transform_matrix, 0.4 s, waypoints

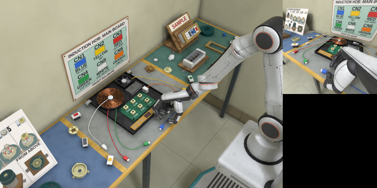R 503 126 27, -11 49 -86, 98 21 0, 10, tips 25 44 153, 25 88 155, 9 62 105, -14 57 93, -31 55 84. Base. Camera 10 858 1153, 45 -52 -73, -75 -66 0
matrix: -0.183 0.977 -0.105 0.503 0.845 0.211 0.491 0.126 0.502 0.001 -0.865 0.027; gripper: 0.010; thumb: 0.025 0.044 0.153; index: 0.025 0.088 0.155; middle: 0.009 0.062 0.105; ring: -0.014 0.057 0.093; little: -0.031 0.055 0.084
base: 0.000 0.000 0.000

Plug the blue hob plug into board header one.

matrix: -0.183 0.977 -0.105 0.501 0.845 0.211 0.491 0.132 0.502 0.001 -0.865 0.023; gripper: 0.012; thumb: 0.025 0.043 0.155; index: 0.024 0.091 0.156; ring: -0.015 0.057 0.094; little: -0.030 0.055 0.084
